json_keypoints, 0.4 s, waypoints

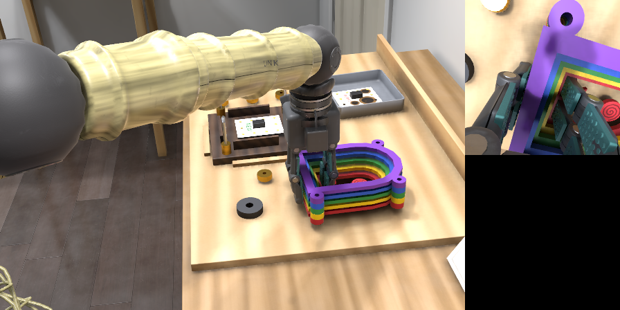R 701 -425 47, -1 -1 -100, 94 -34 0, 36. Camera 277 -1131 640, 32 78 -54, 90 -42 -8
{"arm": {"points": [701.4, -424.4, 167.1, 674.5, -415.7, 47.2, 727.0, -434.4, 47.0]}}

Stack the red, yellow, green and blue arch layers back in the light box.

{"arm": {"points": [698.6, -413.7, 257.7, 688.9, -410.9, 137.7, 708.9, -418.0, 137.8]}}
